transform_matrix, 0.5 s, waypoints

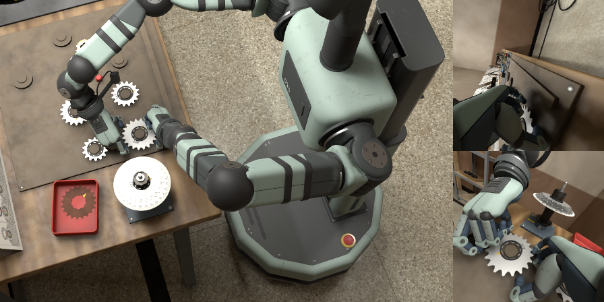R 508 -112 860, -42 -1 -91, 4 100 -3, 31, tips 13 10 91, 13 69 91, 5 37 63, -8 34 56. L 438 -107 859, 38 -8 -92, 9 99 -5, 31, tips 13 -9 91, 13 -69 91, 5 -37 62, -8 -34 56. Base. Camera 506 592 2453, -13 -35 -93, -95 31 1
right matrix: -0.908 0.040 -0.416 0.508 0.049 0.999 -0.012 -0.112 0.415 -0.031 -0.909 0.860; gripper: 0.031; thumb: 0.013 0.010 0.091; index: 0.013 0.069 0.091; middle: 0.005 0.037 0.063; ring: -0.008 0.034 0.056
left matrix: -0.919 0.088 0.384 0.438 0.060 0.995 -0.084 -0.107 -0.389 -0.054 -0.920 0.859; gripper: 0.031; thumb: 0.013 -0.009 0.091; index: 0.013 -0.069 0.091; middle: 0.005 -0.037 0.062; ring: -0.008 -0.034 0.056
base: 0.000 0.000 0.000

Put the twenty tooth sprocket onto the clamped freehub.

right matrix: -0.899 0.047 -0.435 0.513 0.048 0.999 0.009 -0.112 0.435 -0.013 -0.900 0.862; gripper: 0.030; middle: 0.005 0.037 0.062; ring: -0.009 0.034 0.055
left matrix: -0.900 0.065 0.432 0.435 0.059 0.998 -0.026 -0.106 -0.433 0.002 -0.902 0.861; gripper: 0.030; thumb: 0.013 -0.010 0.091; ring: -0.008 -0.033 0.056
